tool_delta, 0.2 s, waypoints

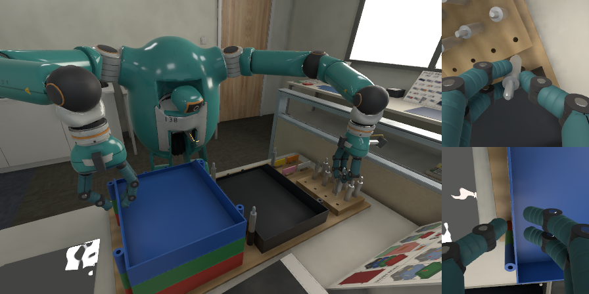R -215 315 352, 5 100 3, 88 -6 46, 16, tips 0 -17 145, 12 16 147, -12 16 147. L 373 368 533, 1 100 5, -3 5 -100, 5, tips 0 11 145, 12 -11 146, -12 -10 146. Base. Camera 516, 1 46 89, 100 -2 0

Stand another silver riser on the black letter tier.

R500500500500500500499t500500500i500500500m500500500 L469507494500500500495t500491496i500509496m500507497
